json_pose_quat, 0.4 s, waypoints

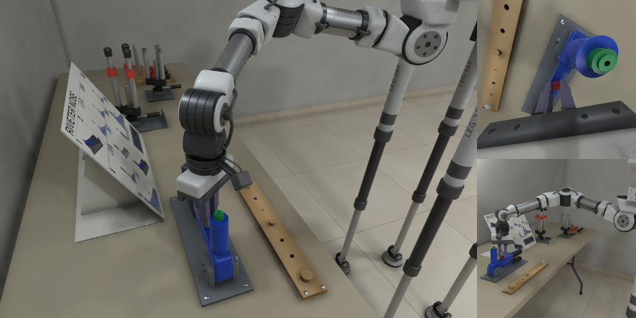R 803 249 856, 0 0 -100, 68 73 0, 15. Base. Camera 856 709 1293, -20 -81 -55, -97 22 2
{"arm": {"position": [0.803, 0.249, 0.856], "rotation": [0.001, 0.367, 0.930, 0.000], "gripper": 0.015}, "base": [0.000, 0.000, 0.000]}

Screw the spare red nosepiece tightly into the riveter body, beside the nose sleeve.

{"arm": {"position": [0.803, 0.249, 0.855], "rotation": [0.002, 0.650, 0.760, 0.000], "gripper": 0.030}}
